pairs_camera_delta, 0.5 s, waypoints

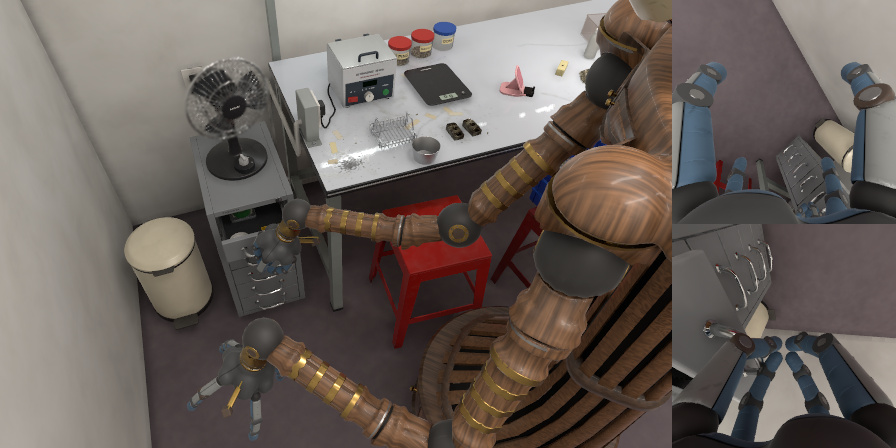R -213 126 1533, -39 54 75, -47 58 -66, 14, tips 0 -17 179, 17 0 178, 0 17 178, -16 -1 179. L -235 398 1206, -32 60 73, -85 15 -50, 195, tips 0 110 179, 110 0 179, 0 -110 179, -110 0 179. Camera 1259, -2 -65 -76

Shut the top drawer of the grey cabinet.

R: position x=-20 y=-44 z=+39 rotation rx=+0.0 ry=+0.1 rz=+0.1 grip=+1 thumb thumb_x=+0 thumb_y=+1 thumb_z=-1 index index_x=+0 index_y=+0 index_z=+0 middle middle_x=+0 middle_y=+0 middle_z=+0 ring ring_x=-6 ring_y=-1 ring_z=+2 | L: position x=+0 y=+0 z=+0
